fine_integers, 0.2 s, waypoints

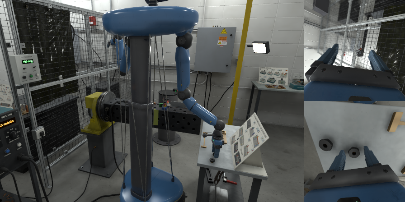R 99 -501 24, 0 0 -100, 88 47 0, 57. L 346 676 731, 46 78 -42, -86 50 0, 94. Base. Camera -1107 -709 791, 81 50 -31, 53 -85 1
9874,-50054,2352,-16199,-26884,10,5694,34587,67624,73129,-10317,17943,6542,9400,0,0,0

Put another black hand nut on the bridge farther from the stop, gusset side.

9868,-50037,1701,-16207,-26892,37,5694,34592,67671,73109,-10319,17942,6542,9400,0,7,3
